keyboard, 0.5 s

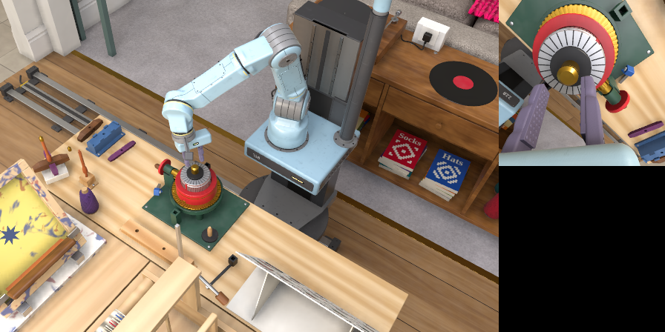R -137 1206 1000, 11 97 -23, -90 0 -44, 36. Base. Camera 1423, 3 77 63, 100 -4 0

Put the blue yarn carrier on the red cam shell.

> a12 r5 s1 i4 q18 j2
